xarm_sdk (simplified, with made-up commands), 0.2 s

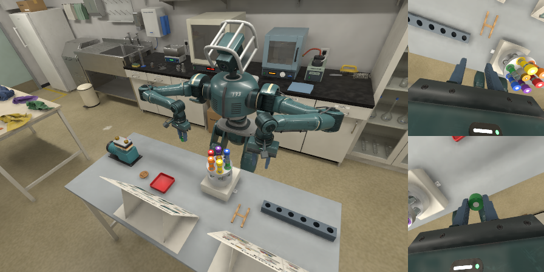R 321 -183 220, 1 -1 -100, -23 -97 1, 29. L 420 293 316, 0 0 -100, 8 -100 0, 41. Base. Camera 1011 416 943, -65 -43 -63, -49 87 -8
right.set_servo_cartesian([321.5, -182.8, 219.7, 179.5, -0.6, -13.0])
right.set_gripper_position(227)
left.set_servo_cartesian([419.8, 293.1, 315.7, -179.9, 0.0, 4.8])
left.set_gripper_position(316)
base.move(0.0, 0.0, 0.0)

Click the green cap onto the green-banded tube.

right.set_servo_cartesian([332.7, -131.8, 236.6, 179.9, -0.2, -8.5])
right.set_gripper_position(4)
left.set_servo_cartesian([420.1, 292.7, 315.6, -179.7, -0.1, 4.8])
base.move(0.2, 0.0, 0.0)
